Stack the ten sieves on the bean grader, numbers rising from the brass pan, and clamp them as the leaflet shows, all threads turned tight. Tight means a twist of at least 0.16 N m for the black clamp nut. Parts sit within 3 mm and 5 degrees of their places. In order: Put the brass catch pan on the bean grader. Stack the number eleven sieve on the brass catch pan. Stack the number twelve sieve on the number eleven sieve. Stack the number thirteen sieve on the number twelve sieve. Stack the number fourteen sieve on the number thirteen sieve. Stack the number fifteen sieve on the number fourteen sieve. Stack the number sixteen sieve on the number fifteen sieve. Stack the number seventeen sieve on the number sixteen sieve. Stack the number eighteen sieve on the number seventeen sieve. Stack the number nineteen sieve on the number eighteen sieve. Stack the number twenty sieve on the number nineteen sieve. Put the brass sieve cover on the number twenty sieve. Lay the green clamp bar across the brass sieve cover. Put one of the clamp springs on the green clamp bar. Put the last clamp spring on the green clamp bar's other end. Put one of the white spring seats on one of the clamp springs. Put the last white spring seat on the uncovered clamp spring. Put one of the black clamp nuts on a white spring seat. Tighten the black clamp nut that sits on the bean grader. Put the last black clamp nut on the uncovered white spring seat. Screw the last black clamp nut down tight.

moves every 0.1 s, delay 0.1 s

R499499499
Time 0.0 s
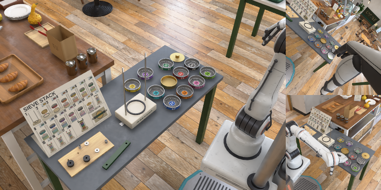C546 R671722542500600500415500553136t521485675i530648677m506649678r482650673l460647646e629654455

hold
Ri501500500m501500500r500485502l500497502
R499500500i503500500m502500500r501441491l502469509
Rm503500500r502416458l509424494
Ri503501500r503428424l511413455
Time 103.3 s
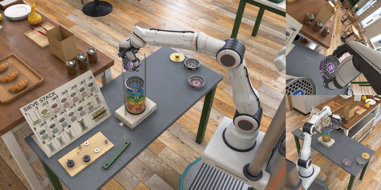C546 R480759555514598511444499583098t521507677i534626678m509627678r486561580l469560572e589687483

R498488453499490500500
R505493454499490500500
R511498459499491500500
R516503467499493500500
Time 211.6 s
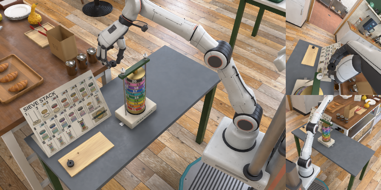C546 R464721513499600500411499455027t522542676i533591678m509591678r485561579l469559572e578693490

R521498507
R514503500
R507504498
hold
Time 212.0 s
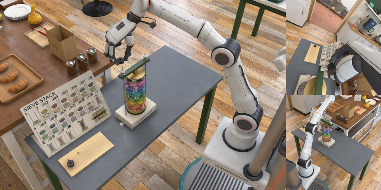C546 R472721516499600500411499455027t522542676i533591678m509591678r485561579l469559572e585689489

hold
hold
R504500495
R506501491
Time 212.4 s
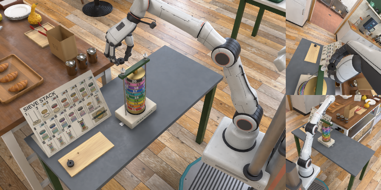C546 R472722516500600500411500455027t522542676i533591678m509591678r485561579l469559572e586689489

R506501490
R506501492500501500500
R504503496
R502503498500500500500
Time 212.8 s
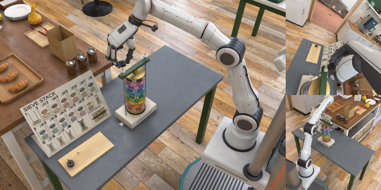C546 R474723512500600500410500456027t522542676i533591678m509591678r485561579l469559572e589687486

R501504500
R501504500
R502504500
R502504500
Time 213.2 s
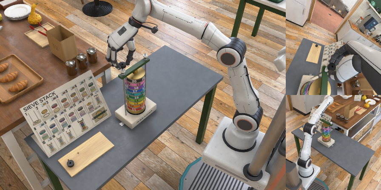C546 R474725512500600500410500456027t522542676i533591678m509591678r485561579l469559572e590686485

R502503500
R501503500
hold
R502500500
